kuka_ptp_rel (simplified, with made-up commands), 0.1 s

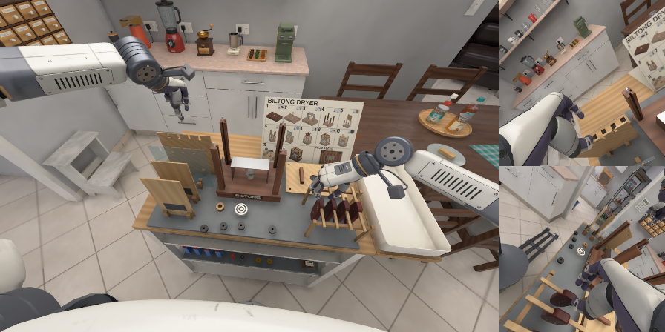R joints 59 60 -69 107 102 -63 -52, 458 -194 184, 0 0 -100, 0 100 0, 22, tips 15 28 124, 24 65 125, 6 65 125, -10 40 66, -22 39 60. L joints 116 51 -119 95 77 -54 50, 642 286 333, 0 0 -100, -100 -1 0, 21, tips 15 -22 124, 15 -73 125, 6 -43 74, -10 -40 66, -22 -39 60. Torso joints 864. Base. Head 6 50. Camera 127 10 692, 64 7 -76, 11 -99 0

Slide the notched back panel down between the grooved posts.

R: PTP_REL {A1 0.02, A2 -0.06, A3 -0.01, A4 -0.02, A5 -0.04, A6 -0.02, A7 0.05}
L: PTP_REL {A1 -0.01, A2 0.89, A3 0.11, A4 0.03, A5 0.15, A6 0.02, A7 -0.95}
L: GRIP(21.1)
